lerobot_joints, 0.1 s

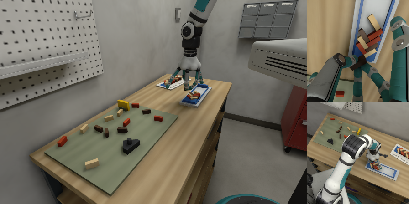R joints -35 39 113 1 28 -150, 447 278 909, 0 1 -100, -100 -7 0, 10, tips 0 -13 147, 93 -30 143, 8 11 146, -8 10 147, -94 -31 143. Torso joints 785. Base. Camera -266 585 1207, 88 -16 -45, -20 -98 -3
{"j1.pos": -35.4, "j2.pos": 38.9, "j3.pos": 113.3, "j4.pos": 1.1, "j5.pos": 27.6, "j6.pos": -149.6, "grip.pos": 6, "thumb_x.pos": 0.0, "thumb_y.pos": -13.0, "thumb_z.pos": 147.4, "index_x.pos": 93.2, "index_y.pos": -30.0, "index_z.pos": 143.3, "middle_x.pos": 7.8, "middle_y.pos": 11.0, "middle_z.pos": 146.3, "ring_x.pos": -7.6, "ring_y.pos": 10.3, "ring_z.pos": 146.7, "little_x.pos": -93.9, "little_y.pos": -30.7, "little_z.pos": 143.0, "t1.pos": 784.6, "forward.pos": 0.0, "left.pos": 0.0, "turn_left.pos": 0.0}

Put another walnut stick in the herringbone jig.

{"j1.pos": -28.4, "j2.pos": 39.5, "j3.pos": 113.2, "j4.pos": 0.2, "j5.pos": 27.3, "j6.pos": -155.6, "grip.pos": 0, "thumb_x.pos": 0.0, "thumb_y.pos": -5.3, "thumb_z.pos": 143.3, "index_x.pos": 93.1, "index_y.pos": -29.9, "index_z.pos": 143.4, "middle_x.pos": 6.0, "middle_y.pos": 6.4, "middle_z.pos": 143.5, "ring_x.pos": -6.2, "ring_y.pos": 4.5, "ring_z.pos": 143.8, "little_x.pos": -94.1, "little_y.pos": -30.7, "little_z.pos": 142.5, "t1.pos": 784.6, "forward.pos": -0.1, "left.pos": 0.2, "turn_left.pos": 0.0}
